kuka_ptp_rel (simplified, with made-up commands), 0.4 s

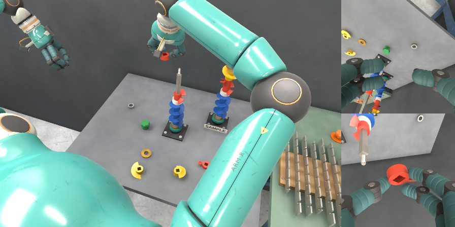R joints 146 43 -76 85 100 -78 -28, 543 89 377, 40 33 -86, -32 93 20, 17, tips 0 -19 145, 12 20 147, -12 12 145. L joints 79 132 -51 105 147 -75 -134, 404 419 279, 22 -45 -87, 71 69 -18, 32, tips 0 25 130, 12 -24 131, -12 -24 130. Torso joints 362. Base. Camera 16 -261 763, 59 36 -72, 55 -84 3

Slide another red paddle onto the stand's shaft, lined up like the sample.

R: PTP_REL {A1 -2.50, A2 4.97, A3 -0.88, A4 2.20, A5 0.17, A6 1.62, A7 -3.59}
R: GRIP(2.5)
L: PTP_REL {A1 -0.03, A2 -0.03, A3 -0.12, A4 0.02, A5 -0.02, A6 0.08, A7 -0.07}
L: GRIP(32.8)
